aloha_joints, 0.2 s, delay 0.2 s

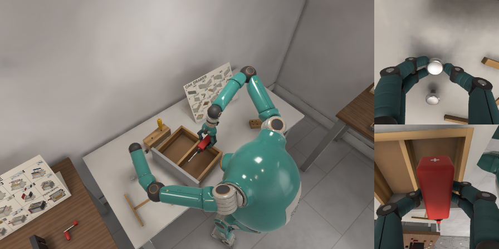R joints 120 61 -87 130 -75 62 93, 340 -35 214, 1 26 -97, -100 2 0, 35, tips 0 -26 144, 12 26 146, -12 26 146. L joints 79 46 -59 60 75 -85 28, 611 262 27, 0 1 -100, -100 1 0, 24, tips 0 20 145, 12 -21 146, -12 -20 147. Torso joints 450. Base. Camera -53 614 1403, 38 -46 -80, -79 -61 -2
[1.387, 0.800, -1.024, 1.044, 1.312, -1.489, 0.486, 0.19, 0.000, 0.020, 0.145, 0.012, -0.021, 0.146, -0.012, -0.020, 0.147, 2.093, 1.061, -1.516, 2.263, -1.312, 1.076, 1.625, 0.28, 0.000, -0.026, 0.144, 0.012, 0.026, 0.146, -0.012, 0.026, 0.146, 0.450, 0.000, 0.000, 0.000]

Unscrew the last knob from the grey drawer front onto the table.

[1.387, 0.799, -1.025, 1.044, 1.312, -1.489, 0.486, 0.38, 0.000, 0.033, 0.145, 0.012, -0.033, 0.146, -0.012, -0.033, 0.146, 2.094, 1.063, -1.514, 2.263, -1.309, 1.077, 1.625, 0.16, 0.000, 0.017, 0.120, 0.012, -0.010, 0.130, -0.012, -0.011, 0.130, 0.450, 0.000, 0.000, 0.000]
